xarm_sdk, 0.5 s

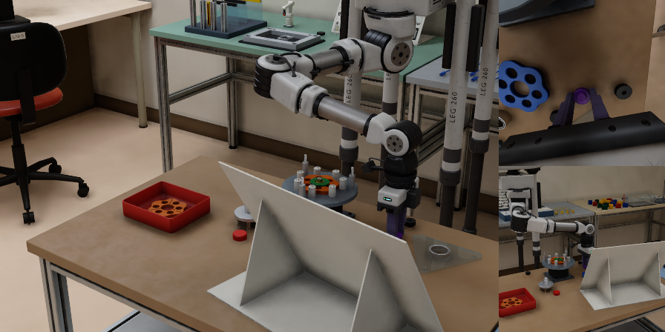R 635 221 792, 0 0 -100, -100 0 0, 29. Base. Camera 2000 778 1591, -75 -52 -40, -56 83 -1
arm.set_servo_cartesian([635.1, 220.9, 792.0, -180.0, 0.0, -89.9])
arm.set_gripper_position(221)
base.move(0.0, 0.0, 0.0)

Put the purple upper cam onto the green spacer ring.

arm.set_servo_cartesian([638.6, 186.0, 860.7, -179.9, 0.1, -89.9])
arm.set_gripper_position(0)
base.move(-0.1, -0.1, 0.0)
